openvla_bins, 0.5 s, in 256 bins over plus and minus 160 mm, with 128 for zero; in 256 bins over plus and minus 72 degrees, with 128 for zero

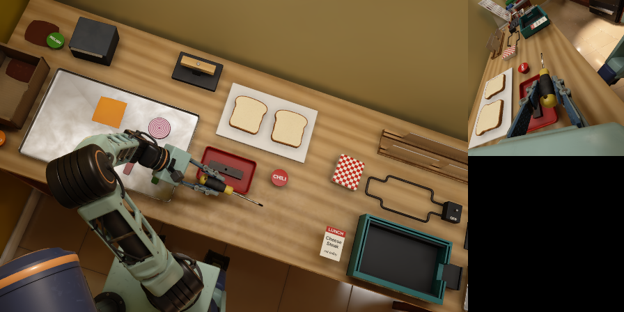R -58 81 1254, 72 38 58, -41 91 -8, 32. Base. Camera 1327, 11 -25 -96

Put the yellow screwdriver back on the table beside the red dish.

129 179 162 109 127 118 0 128 128 128
